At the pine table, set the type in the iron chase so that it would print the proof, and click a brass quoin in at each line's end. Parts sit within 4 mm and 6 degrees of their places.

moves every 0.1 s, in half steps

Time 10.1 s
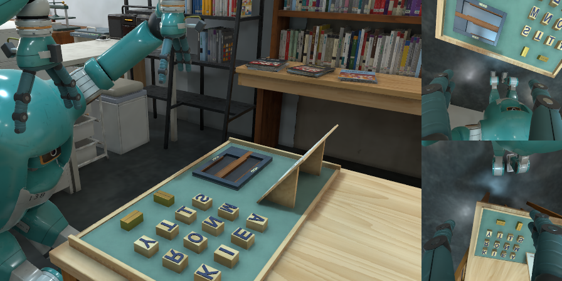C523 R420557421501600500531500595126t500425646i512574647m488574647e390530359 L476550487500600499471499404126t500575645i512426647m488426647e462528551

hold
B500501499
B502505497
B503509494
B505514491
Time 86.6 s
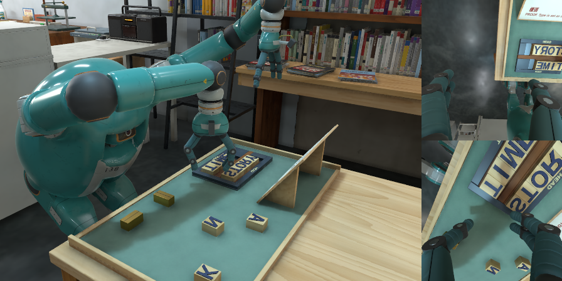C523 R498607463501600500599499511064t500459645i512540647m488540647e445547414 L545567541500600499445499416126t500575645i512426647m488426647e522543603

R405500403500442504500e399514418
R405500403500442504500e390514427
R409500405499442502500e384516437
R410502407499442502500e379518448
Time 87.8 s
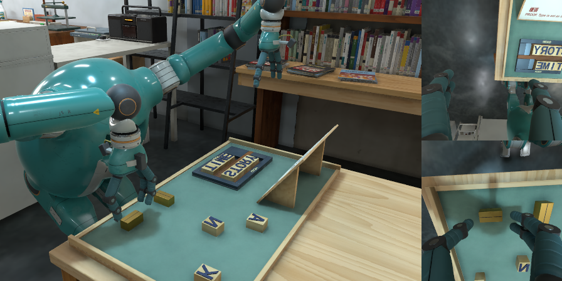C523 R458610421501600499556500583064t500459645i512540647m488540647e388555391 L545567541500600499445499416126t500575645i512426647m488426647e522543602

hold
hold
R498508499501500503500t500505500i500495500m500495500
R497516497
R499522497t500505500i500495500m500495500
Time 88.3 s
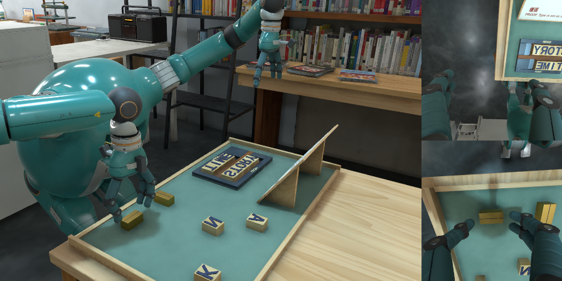C523 R457612421500600500556500583058t500462645i512537647m488537647e389556391 L545567541500600499445499416126t500575645i512426647m488426647e522543602

R498522499t500505500i500495500m500495500
R500518500t500505500i500495500m500495500
R500512500t500505500i500495500m500495500
Rt500505500i500495500m500495500
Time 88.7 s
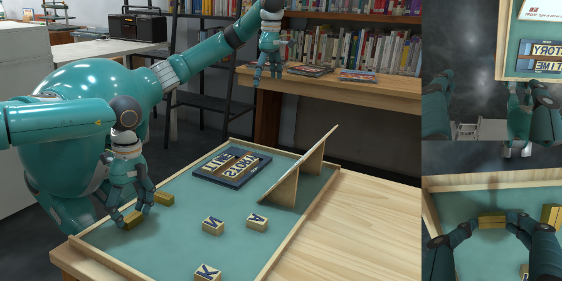C523 R457616421499600500556500583048t500467645i512532647m488532647e389557391 L545567541500600499445499416126t500575645i512426647m488426647e522543602

Rt500505500i500495500m500495500
Rt500501500i500499500m500499500
Rt500508499i500494499m500494499
Rt500515496i500489497m500489497
Rt500521494i500485496m500485496
R500490500t500519494i500485496m500485496
R500478500t500520494i500484496m500484496
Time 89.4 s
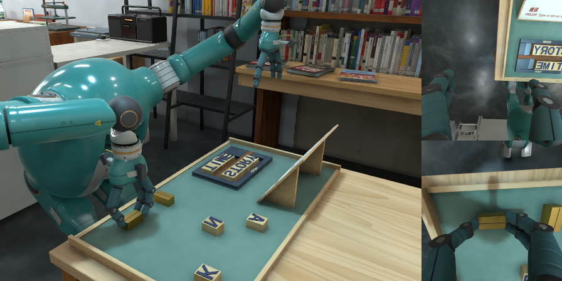C523 R457615421499600500556500583043t500470645i512530646m488530646e389557391 L545567541500600500445499416126t500575645i512426647m488426647e522543602

R502464501
R503456503500502500500
R513462519500510500500
R527478538500522500500e546482505
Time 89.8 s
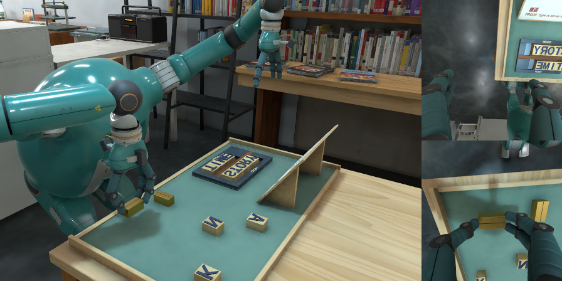C523 R458607422500600500558500581042t500470645i512530646m488530646e391555391 L545567541500600499445500416126t500575645i512426647m488426647e522543602

R546490564500534500500
R560496586500546500500
R569500596500552500500
R570500599500554500500e617480537
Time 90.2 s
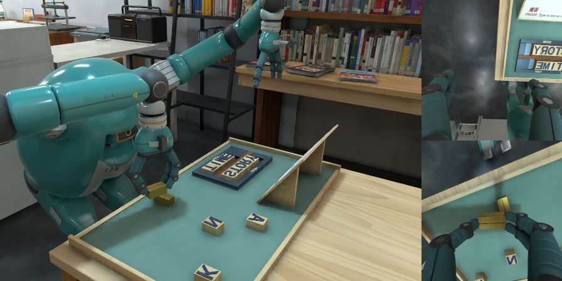C523 R471606440499600500581500559042t500470645i512530646m488530646e411552394 L545567541500600500445500416126t500575645i512426647m488426647e522543602

R570500599500554500500e612476548
R571500602500554500500e608478557
R571500602499556497500
R570498599499556497500
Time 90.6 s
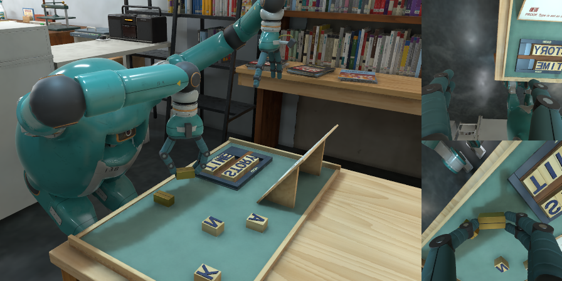C523 R486606462499600500598501522042t500470645i512530646m488530646e436547407 L545567541500600500445500416126t500575645i512426647m488426647e522543602

R570498599501554498500
R572500600501554498500e581486589
R572500600499554497500e573486596
R568502598499554497500e564488601
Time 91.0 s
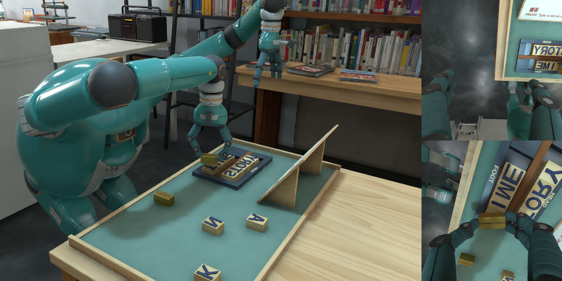C523 R501606484499600500598501481042t500470645i512530646m488530646e454544426 L545567541500600500445500416126t500575645i512426647m488426647e522543602

R564506592501550498500
R558508581501544498500
R545508562501534498500
R531506544501524498500
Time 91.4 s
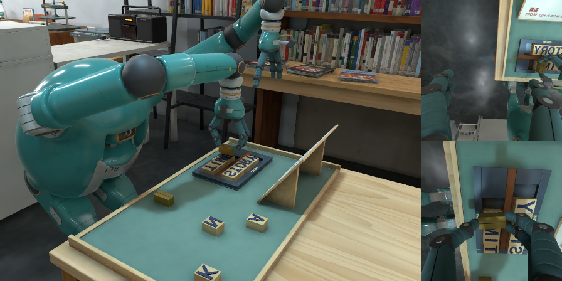C523 R514608502499600500587501450042t500470645i512530646m488530646e465545445 L545567541500600500445500416126t500575645i512426647m488426647e522543602

R517502525501514498500
R509500510499506497500
R504500502
hold
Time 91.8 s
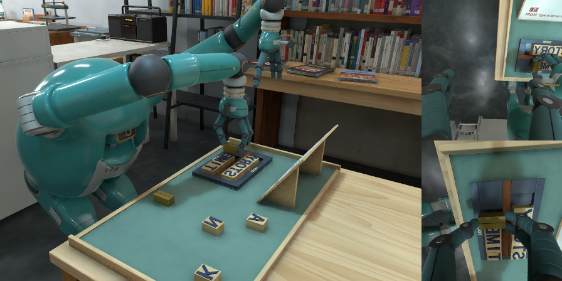C523 R516608505500600500583500444042t500470645i512530646m488530646e466546450 L545567541500600500445500416126t500575645i512426647m488426647e522543602

hold
R501504498502500501500
R499508497501500503500
R499514497
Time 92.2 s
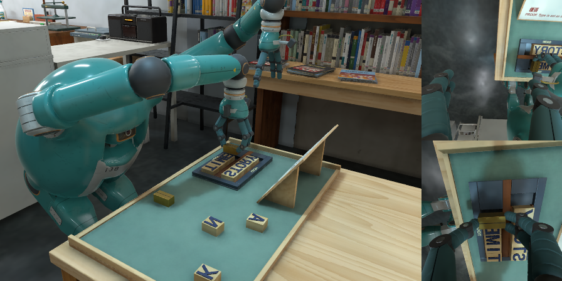C523 R516610505499600500583501444042t500470645i512530646m488530646e466547449 L545567541500600499445499416126t500575645i512426647m488426647e522543602

R500516500e500502500
R500516500e501500503
R499514502
R499514502
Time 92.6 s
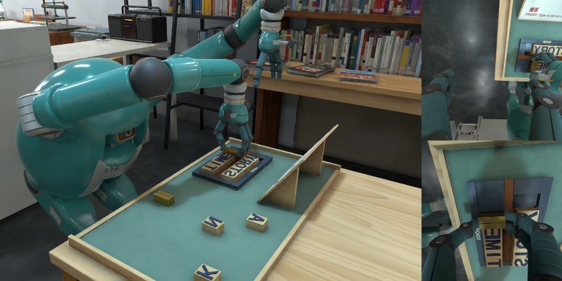C523 R516613505498600500583501444042t500470645i512530646m488530646e467547449 L545567541500600499445499416126t500575645i512426647m488426647e522543602

R500510500
R500506500
R500504500
hold
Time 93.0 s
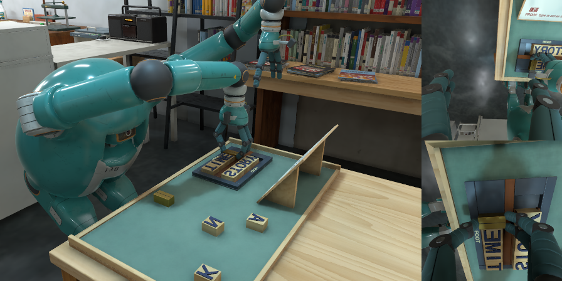C523 R516615505499600500583501444042t500470645i512530646m488530646e467548449 L545567541500600499445499416126t500575645i512426647m488426647e522543602

hold
hold
R498500499t500510497i500492498m500492498
R498502499t500499500i500499500m500499500
Rt500498500i500501500m500502500
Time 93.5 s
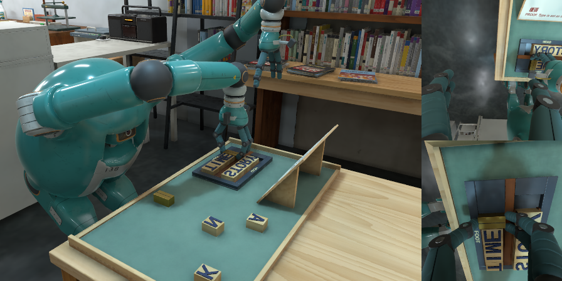C523 R516615505499600500583501444045t500469645i512530647m488530647e467548449 L545567541500600499445499416126t500575645i512426647m488426647e522543602

R500500500t500498500i500503500m500503500
R500496500t500497500i500504500m500504500
R500490500499500497500t500493500i500507500m500507500
R501482498496500494500m500505500
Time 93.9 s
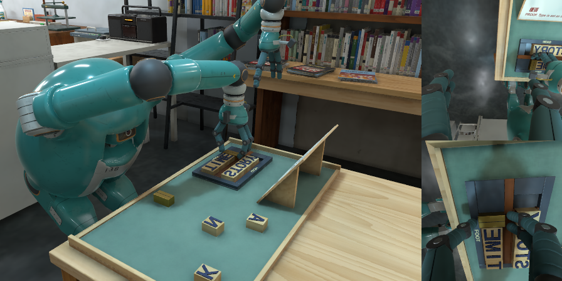C523 R516613505500600500583500444054t500464645i512535647m488536647e467548449 L545567541500600499445499416126t500575645i512426647m488426647e522543602

R503476497493500490500i500504500
R515478491494500489500
R525482483494500489500m500501500
R529492478495500491500
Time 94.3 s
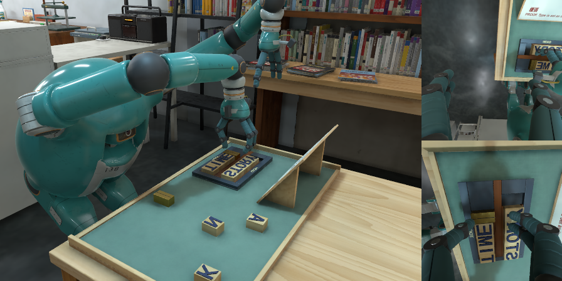C523 R520609502508600495583491444059t500461645i512538647m488537647e465544449 L545567541500600499445499416126t500575645i512426647m488426647e522543602

R529498480496500494500
R521506487
R510510493
R503512497
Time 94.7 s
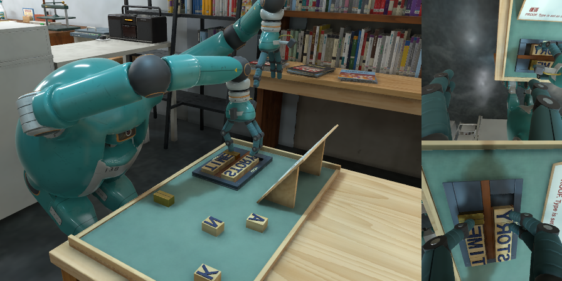C523 R524610500510599494582489444060t500461645i512538647m488538647e466546449 L545567541500600499445499416126t500575645i512426647m488426647e522543602

R501514498
R500516500
R500522500
R502526501e500504500
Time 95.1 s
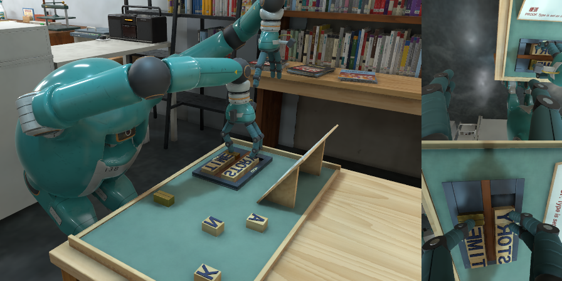C523 R524611500509599495582490444058t500462644i512538647m488538647e466547449 L545566541500600499445500416126t500575645i512426647m488426647e522543602

R503528499t500499501
R503528499
Rt500498502
Rt500497502
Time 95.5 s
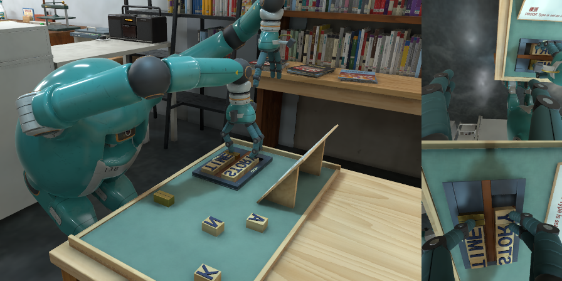C523 R524612500508600496583491444058t500463644i512538647m488538647e466547449 L545566541500600499445500416126t500575645i512426647m488426647e522543602

Rt500497503
Rt500494503i500502500m500502500
R501520498
R501510498t500493502i500502500
R501500498t500492502
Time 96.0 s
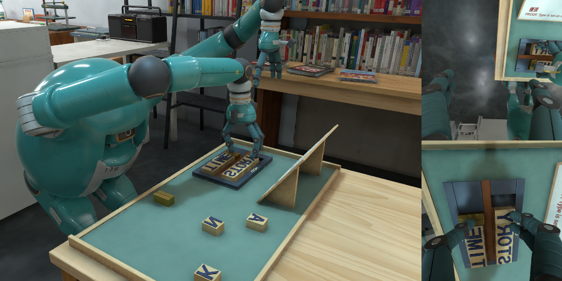C523 R524611500508600496583491444060t500462646i512539646m488539647e466547449 L545567541500600499445499416126t500575645i512426647m488426647e522543602

R500492500
R497488501t500493501
R495488498t500499499
R484488482t500503498
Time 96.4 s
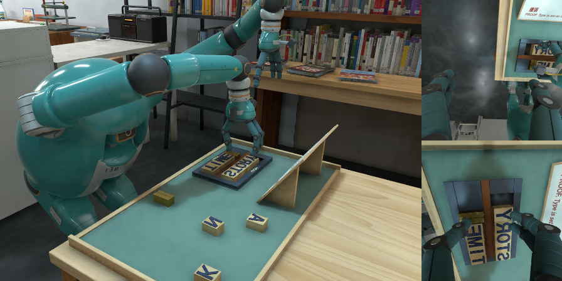C523 R523609500509599494582489444068t500454647i512539646m488539647e466545449 L545567541500600499445499416126t500575645i512426647m488426647e522543602

R468486464502500501500t500504498
R445488441503500503500t500503499e461478426
R427494419502500505500e447478408
R416498408504500506500e436486399
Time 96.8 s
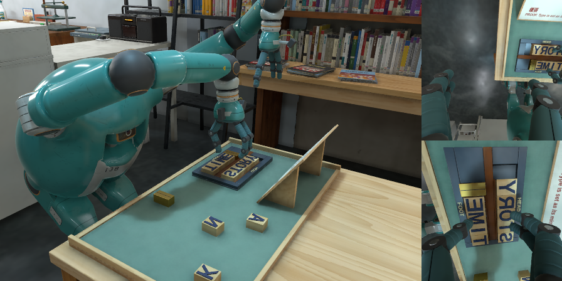C523 R512607487508600495583490444064t500458645i512540646m488539647e457541434 L545567541500600499445499416126t500575645i512426647m488426647e522543602

R414500407504500506500e427494399
R413502406503500508500e420500405
R413502406503500508500e411504410
R414502407503500508500e407508419
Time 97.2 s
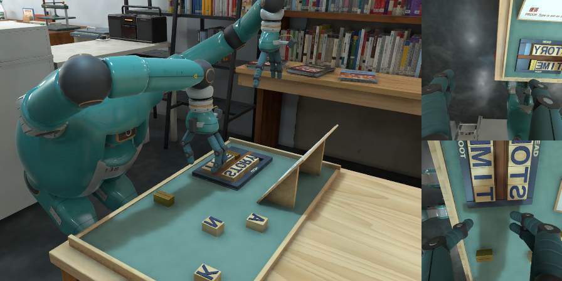C523 R493607466505600498583495444064t500458645i512540646m488539647e440540413 L545567541500600499445499416126t500575645i512426647m488426647e522543602

R417504411504500506500e403512428
R425510418504500506500e410516442
R437514430502500505500
R454514451500500504500
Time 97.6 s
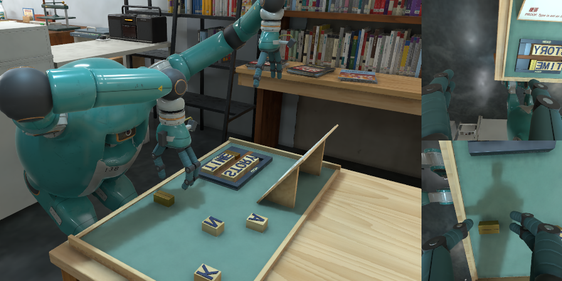C523 R477609448502600500583499444064t500458645i512540646m488539647e419544400 L545567541500600499445499416126t500575645i512426647m488426647e522543603

R471512467
R486506483
R494502493
hold
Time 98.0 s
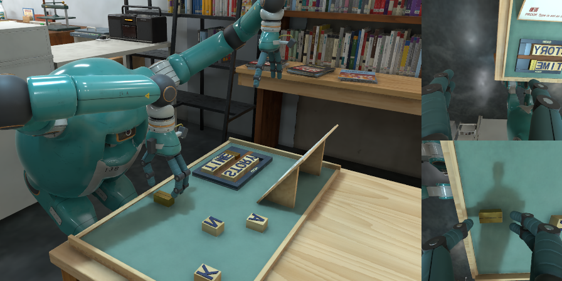C523 R473610444500600500583500444064t500458645i512540646m488539647e414545397 L545567541500600499445499416126t500575645i512426647m488426647e522543603

hold
hold
R499508502502500501500t500505500i500495500m500495500
R497516501
R497522501t500505500i500495500m500495500
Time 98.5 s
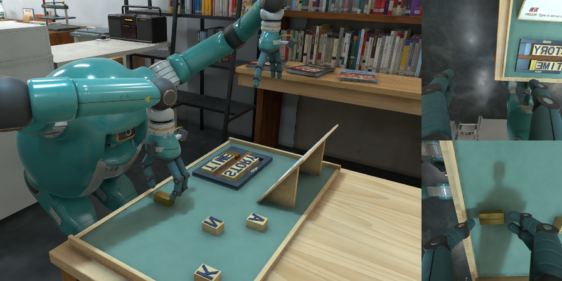C523 R472612444500600501583501444057t500462645i512536647m488536647e414546397 L545567541500600499445499416126t500575645i512426647m488426647e522543603

R497522501t500505500i500495500m500495500
R499518502t500505500i500495500m500495500
R500512500t500505500i500495500m500495500
R500506500t500505500i500495500m500495500
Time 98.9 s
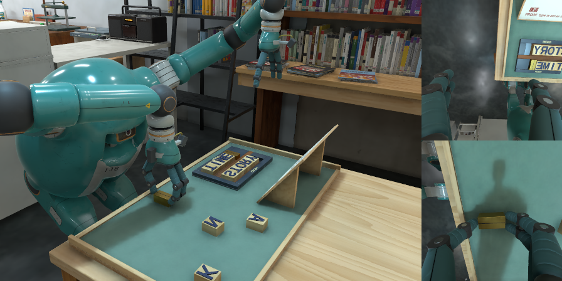C523 R472616444500600501583501444047t500467646i512531647m488531647e415548396 L545567541500600499445499416126t500575645i512426647m488426647e522543603

R500502500t500505500i500495500m500495500
Rt500501500i500499500m500499500
Rt500508498i500494499m500494499
Rt500516495i500489497m500489497
R500500500t500521494i500485496m500485496
R500490500m500485496
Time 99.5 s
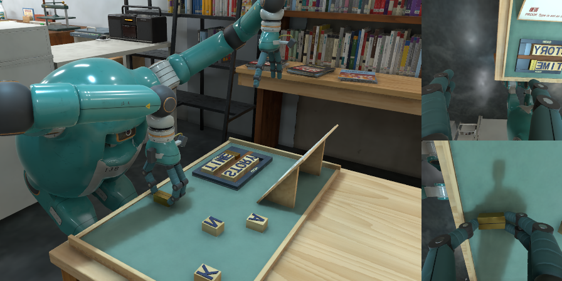C523 R472616444500600501583501444043t500470645i512529646m488529646e415548396 L545567541500600499445499416126t500575645i512426647m488426647e522543603

R500478500t500520494i500484496m500484496
R502464501
R505454504e500476511
R519462517
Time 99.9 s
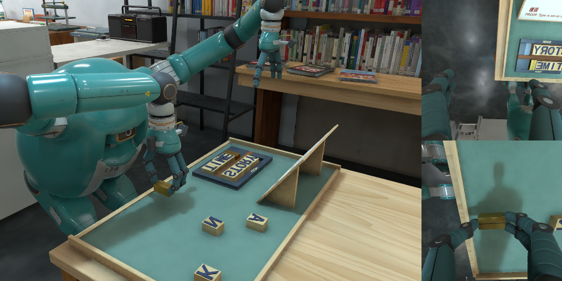C523 R473608445500600501583500444042t500470645i512529646m488529646e414545397 L545567541500600500445500416126t500575645i512426647m488426647e522543603

R539478535
R565492560
R585498580e606488558
R596500589498502499500e610488573
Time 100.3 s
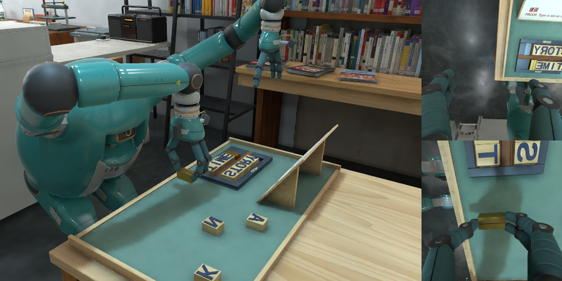C523 R488606459499600501583501444042t500470645i512529646m488529646e430542406 L545567541500600500445500416126t500575645i512426647m488426647e522543602

R599500592e606496582
R601500593e600504591
R601500593e591506600
R601500593
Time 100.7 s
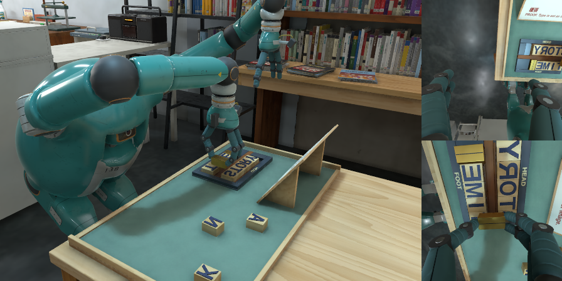C523 R510606480499600500583501444042t500470645i512529646m488529646e453542426 L545567541500600500445500416126t500575645i512426647m488426647e522543602

R599502592
R591504585499500497500
R582506576
R563506559e534524596
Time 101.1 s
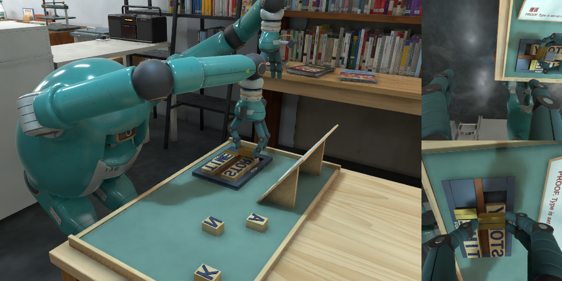C523 R529608498499600500583501444042t500470645i512529646m488529646e467549451 L545567541500600500445500416126t500575645i512426647m488426647e522543602

R546506540e521518575
R528502521
R513502510
hold
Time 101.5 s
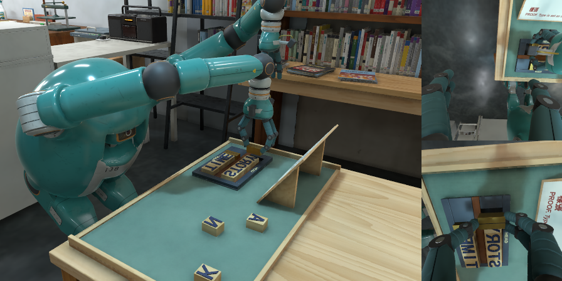C523 R534608503499600500583501444042t500470645i512529646m488529646e470552462 L545567541500600500445500416126t500575645i512426647m488426647e522543602

hold
hold
hold
R502504501501498498500
R502510501
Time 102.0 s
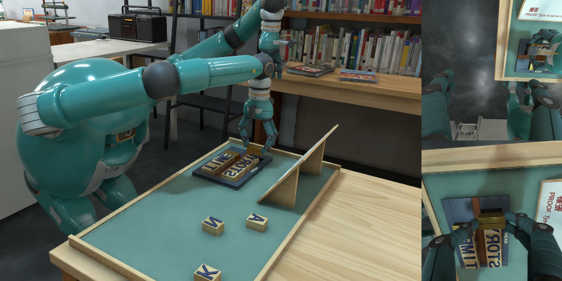C523 R534609503500600501583500444042t500470645i512529646m488529646e470552462 L545567541500600499445499416126t500575645i512426647m488426647e522543602

R500514500500498500500
R500516500
R500518500
R500516500
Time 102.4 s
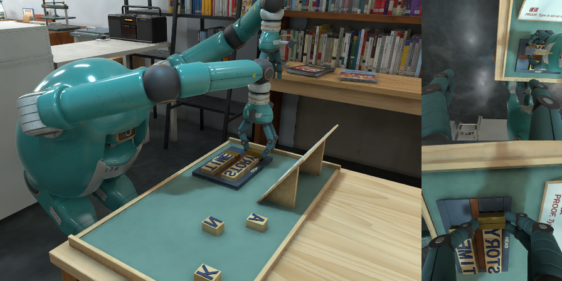C523 R534612503500600501583500445042t500470645i512529646m488529646e471554461 L545567541500600499445499416126t500575645i512426647m488426647e522543602

R500514500
R500510500
R500506500
R500504500
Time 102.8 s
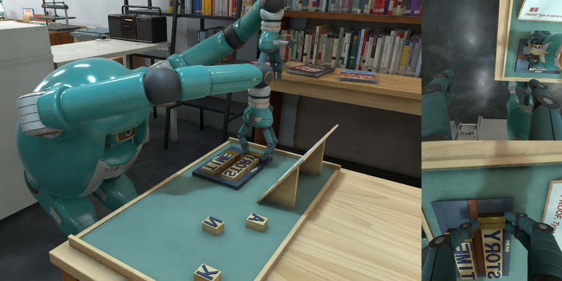C523 R534615503500600501583500445042t500470645i512529646m488529646e471555461 L545567541500600499445499416126t500575645i512426647m488426647e522543603

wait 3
R500500500t500510497i500492498m500492498
R500502500t500499500i500499500m500499500
Rt500498500i500502500m500502500
R500500500t500498500i500503500m500503500
R500496500t500497500i500504500m500504500
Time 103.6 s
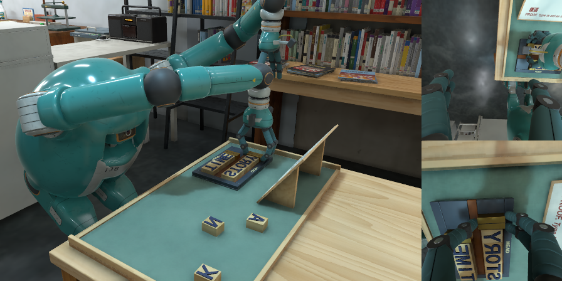C523 R534615503500600501583500445047t500467645i512531647m488531647e471555461 L545567541500600499445499416126t500575645i512426647m488426647e522543602

R500490500499500497500t500494500i500507500m500507500
R501482498496500494500t500494500
R503476497493500490500
R515478491491500490500
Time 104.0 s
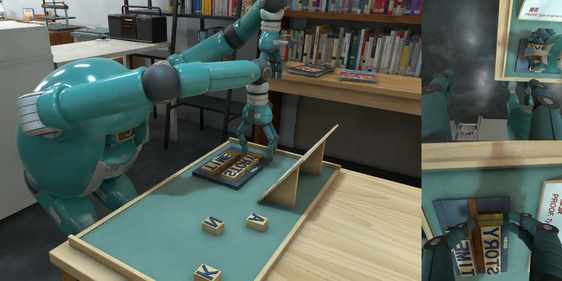C523 R534612502504600498583495445058t500462645i512537647m488537647e470552460 L545567541500600499445499416126t500575645i512426647m488426647e522543602

R524484485493500490500
R529490480494502493500
R529498480496502494500
R519506487497500497500
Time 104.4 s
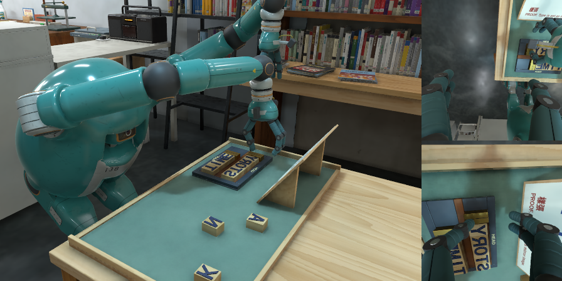C523 R540609498510599494582488444060t500461645i512538646m488538647e471552463 L545567541500600499445499416126t500575645i512426647m488426647e522543602

R510510491
R503512497e502500505
R502514501
R502516501
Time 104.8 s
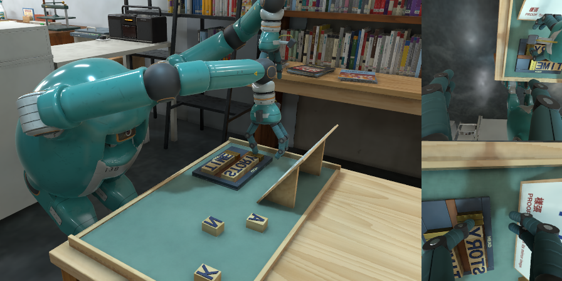C523 R542611497510599493582488445060t500461645i512538646m488538647e471553463 L545567541500600499445500416126t500575645i512426647m488426647e522543602

R500524500t500500501
R502528501
R503532499
Rt500498502
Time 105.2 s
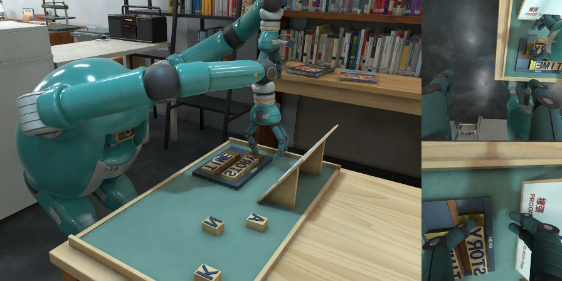C523 R541612498509599495583489445058t500463644i512538646m488538647e471554463 L545566541500600499445500416126t500575645i512426647m488426647e522543602

Rt500497502
hold
Rt500496503
Rt500492503i500504500m500504500
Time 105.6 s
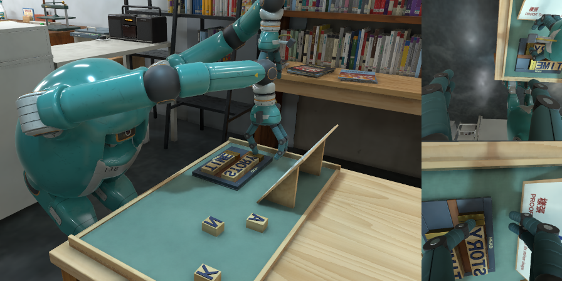C523 R541612498509600495582490444058t500463645i512538646m488538647e471554463 L545566541500600499445500416126t500575645i512426647m488426647e522543602

R503520499t500489502i500505500m500505500
R503512499t500488502
R502502501t500487501
R499492502t500487501
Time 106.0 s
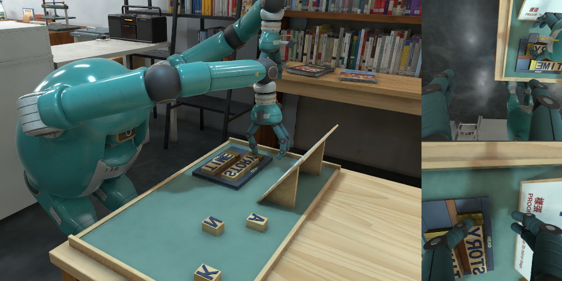C523 R542611497509599494582489444069t500456647i512542646m488542647e471554463 L545567541500600499445499416126t500575645i512426647m488426647e522543602

R499482502t500489500
R500472500t500498499
R492458499500500500500t500505499
R479444493t500507499
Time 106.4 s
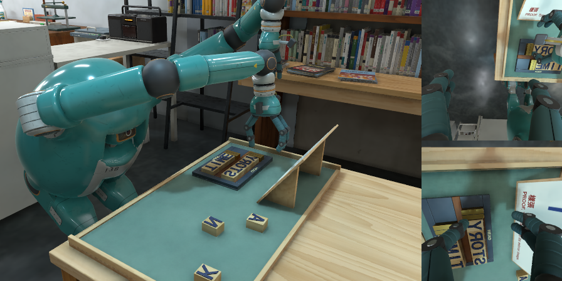C523 R540604497510599493582488445073t500452646i512542646m488542647e470551464 L545567541500600499445499416126t500575645i512426647m488426647e522543602

R453436483505500504500e478448455
R426436474507500510500e464440429
R411438469507500510500
R408438470507500510500
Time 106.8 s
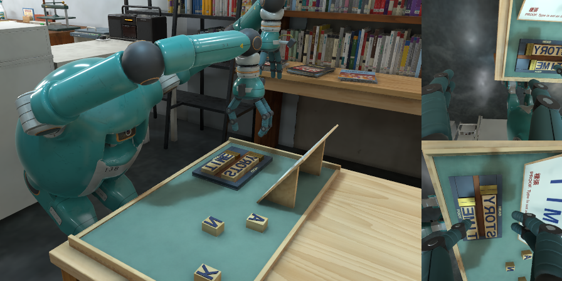C523 R524589491505600497583494445070t500455645i512542646m488542647e463539450 L545567541500600499445499416126t500575645i512426647m488426647e522543603

R424440475507500510500
R443446481505500509500
R465462489
R485478495
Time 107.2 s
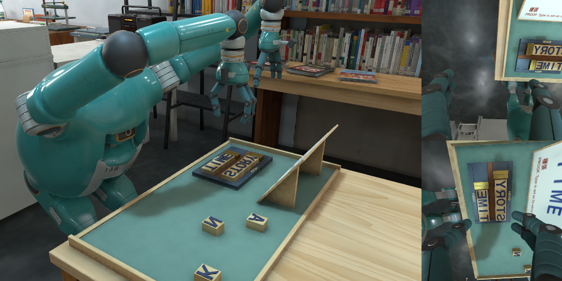C523 R513579488501600500583499445070t500455645i512542646m488542647e456533440 L545567541500600499445499416126t500575645i512426647m488426647e522543603

hold
R498498499
hold
hold
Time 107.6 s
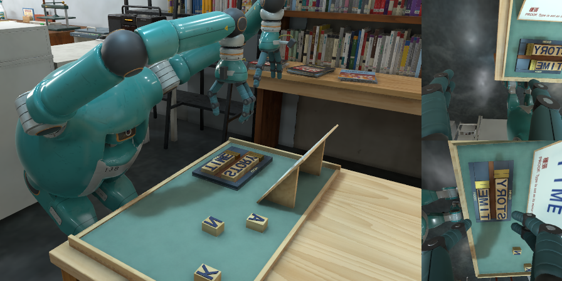C523 R513579488501600500583499445070t500455645i512542646m488542647e455532440 L545567541500600499445499416126t500575645i512426647m488426647e522543603

hold
hold
hold
hold
